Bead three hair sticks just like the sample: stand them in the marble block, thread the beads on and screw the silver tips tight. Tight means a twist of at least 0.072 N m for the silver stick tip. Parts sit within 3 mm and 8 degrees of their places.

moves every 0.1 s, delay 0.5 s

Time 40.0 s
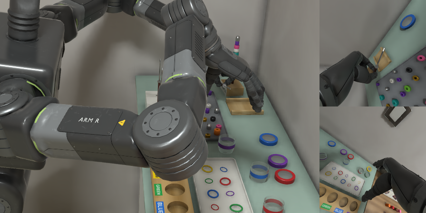C529 R541635498500600500600500508096t515488623i521606624m504606625r487607622l472604602e509612420 L554684620497593536401501489000t515462624i516444626m507456566r490459559l479459554e466624643

L477491503479500498500
L477492504479500498500
L476492504479499498500
L476493504479499498500
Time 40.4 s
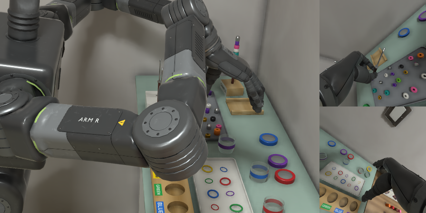C529 R541636498500600500600500508096t515488623i521606624m504606625r487607622l472604602e509612420 L544679620501600505401501488000t515462624i516444626m507456566r490459559l479459554e446626650

L475493504479499498500
L474493504479500498500
L473494504479500498500e467509498
L469495504479500498500e465511496
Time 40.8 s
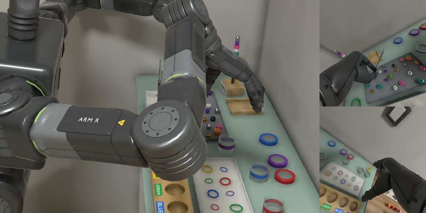C529 R541636498500600500600500508096t515488623i521606624m504606625r487607622l472604602e509612420 L536676621504597476401501487000t515462624i516444626m507456566r490459559l479459554e432629651

L465496504479499498500e462512494
L462496503481499498500e461512492
L460500502485500498500e462513489
L467504501490500499500e470512490
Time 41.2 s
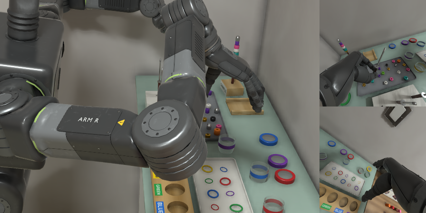C529 R541636498500600500600500508096t515488623i521606624m504606625r487607622l472604602e509612420 L526673621508586450401501486000t515462624i516444626m507456566r490459559l479459554e418632651

L479508500494500500500
L491507500
hold
hold
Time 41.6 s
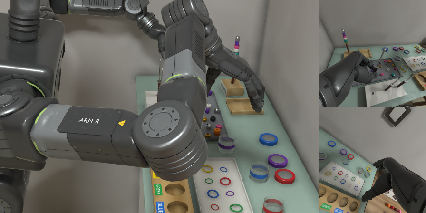C529 R541635498500600500600500508096t515488623i521606624m504606625r487607622l472604602e509612420 L513672622512570429401501484000t515462624i516444626m507456566r490459559l479459554e403637647

hold
L500501499501501500500
L501503498502501500500
L501504498
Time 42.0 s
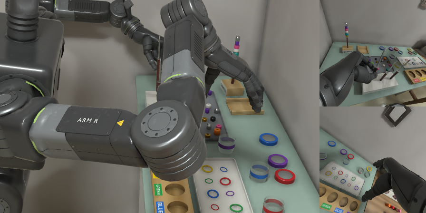C529 R541636498500600500600500508096t515488623i521606624m504606625r487607622l472604602e509612420 L505674622512564424401500484000t515462624i516444626m507456566r490459559l479459554e398639645

L501504498
L500505499
L500506499
L500508499
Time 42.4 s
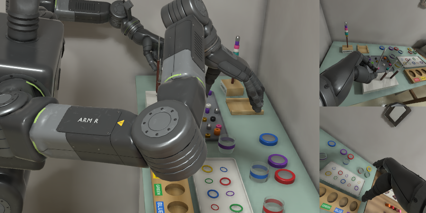C529 R541636498500600500600500508096t515488623i521606624m504606625r487607622l472604602e509612420 L505675622511565425401500485000t515462624i516444626m507456566r490459559l479459554e399639645

L500511499501500500500
L499515499
L499516499
L499513499
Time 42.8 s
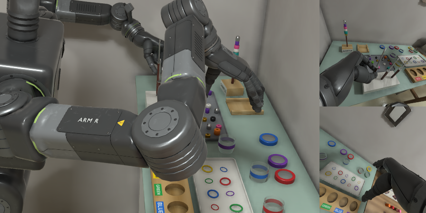C529 R541636498500600500600500508096t515488623i521606624m504606625r487607622l472604602e509612420 L505677622511565425401500485000t515462624i516444626m507456566r490459559l479459554e399639645

L500508499
L500503500
hold
hold
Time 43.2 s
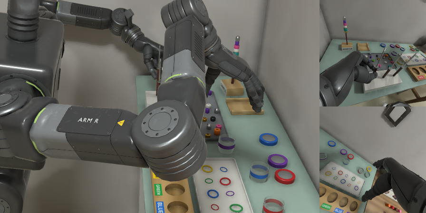C529 R541636498500600500600500508096t515488623i521606624m504606625r487607622l472604602e509612420 L505683622511566426401500485000t515462624i516444626m507456566r490459559l479459554e400639645

L500499499
hold
Lt501497499i501503499
L500500499t499500500i500500501
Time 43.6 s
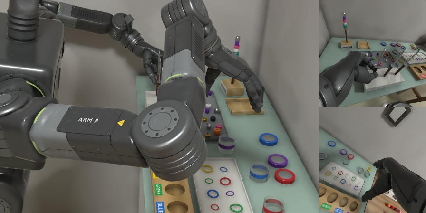C529 R541636498500600500600500508096t515488623i521606624m504606625r487607622l472604602e509612420 L505686622511566426401500485000t515462624i516444626m507456566r490459559l479459554e401639646

Lt500501500i500499500
Lt500502500i500499499
Lt500502500i499498499
L499499499t500503500i499497500
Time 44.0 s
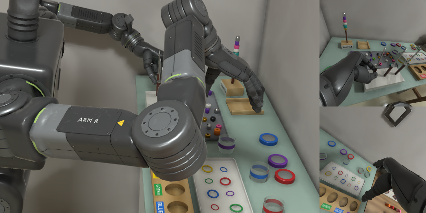C529 R541636498500600500600500508096t515488623i521606624m504606625r487607622l472604602e509612420 L505686622511566426401500485000t515462624i516444626m507456566r490459559l479459554e401639646

Lt500507500i499493500m500500502r500500502l500500502
Lt500506500r500501504l500501504
L500499499m500500502r500501504
L500498500m500500502r500500504l500501503
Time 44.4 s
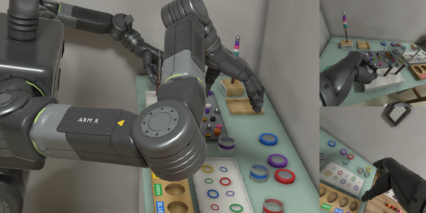C529 R541636498500600500600500508096t515488623i521606624m504606625r487607622l472604602e509612420 L506686622511566426401500485000t515464624i516443625m507456566r490459559l479459554e401639646

L499495503m500500502r500500502
L500492507m500500502r500500502
L505488510502500500500m500500502l501500501
L511485510506500501500t500501500i500499500m500500502
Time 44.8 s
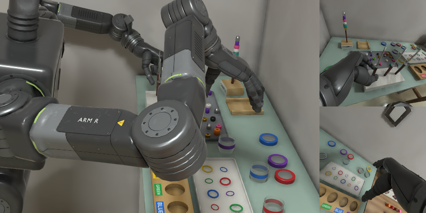C529 R541636498500600500600500508096t515488623i521606624m504606625r487607622l472604602e509612420 L505686622511566426401500485009t515471624i515436625m507456568r490460563l479460557e401639646

L518483507512500502500m500500502l500500501
L522485502517500502500m499500502
L524487498520500502500m499500502
L523490495520500503500
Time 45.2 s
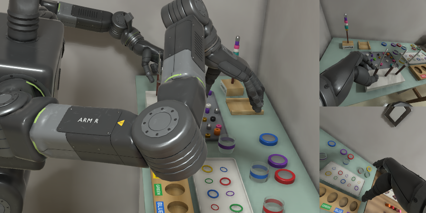C529 R541636498500600500600500508096t515488623i521606624m504606625r487607622l472604602e509612420 L506684625511566426401500485010t515471624i515435625m507457571r491460566l479461559e401639646

L522492493521500503500
L521495490521500503500
L522498487522500503500
L524501484521501502500
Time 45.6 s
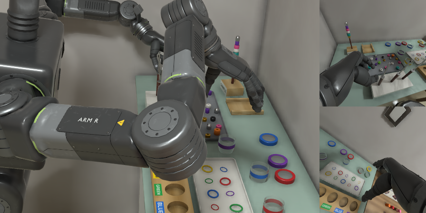C529 R541636498500600500600500508096t515488623i521606624m504606625r487607622l472604602e509612420 L514679628509580441401500485011t515472624i515434626m506457573r490460566l479461560e408634648

L527504479517505501500
L527508477511510501500
L522509479506516500500
L515509483503519499500
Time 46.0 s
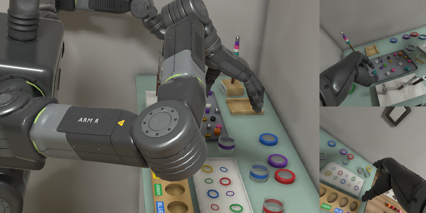C529 R541636498500600500600500508096t515488623i521606624m504606625r487607622l472604602e509612420 L522678625504594465401499486011t515472624i515434626m506457574r490460566l478461560e418631651

L509507487501521499500
L507507488500521500500
L506506489500521500500e518496498
L506506488500521500500
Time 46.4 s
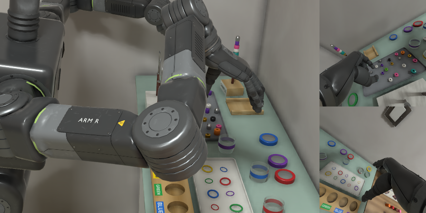C529 R541636497500600500600500508096t515488623i521606624m504606625r487607622l472604602e509612420 L533681618499598482400499498011t515472624i515434626m506457574r490460566l478461560e434630651

L506506489500521499500
L505508488499522500500
L505509488500521500500
L505509487500521500500
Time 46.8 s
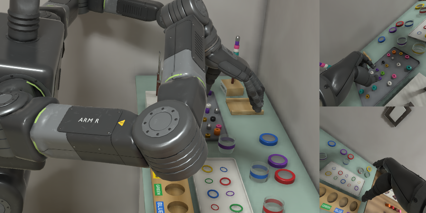C529 R541636498500600500600500508096t515488623i521606624m504606625r487607622l472604602e509612420 L536684614495598483404499526011t515472624i515434626m506457574r490460566l478461560e441630651

L504511486500519499500
L504512486500516499500
L502513489500511500500
L501512493
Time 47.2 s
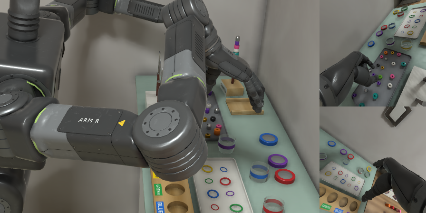C529 R541636498500600500600500508096t515488623i521606624m504606625r487607622l472604602e509612420 L538687610491598485413500550011t515472624i515434626m506457574r491460566l478461560e447629649

L500507497500502500500
hold
hold
hold
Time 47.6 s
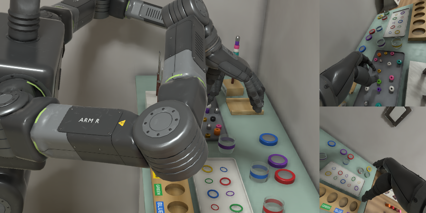C529 R541636498500600500600500508096t515488623i521606624m504606625r487607622l472604602e509612420 L540693605487598488429500571011t515472624i515434626m506457574r490460566l478461560e457632647

L501503495
L503508493
L503515492500499500500
L502518494
L501516496
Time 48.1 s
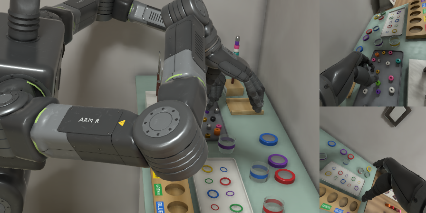C529 R541636498500600500600500508096t515488623i521606624m504606625r487607622l472604602e509612420 L541695604487598488430500572011t515472624i515434626m506457574r490460566l478461560e458633646

L500512498501500499500t500497500i500503500
L500507499t500495500i500505500
L499503499i500505500
Lt500496500i500506500
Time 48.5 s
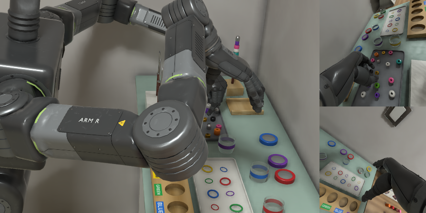C529 R541636498500600500600500508096t515488623i521606624m504606625r487607622l472604602e509612420 L542700602487598488430500571011t515472624i515434626m506457574r491460566l478461560e460634645

Lt500496500i500506500
Lt500500499i500502500
Lt500498499i500502499m500500499r500500499l500500499
Lr500500498l500500498
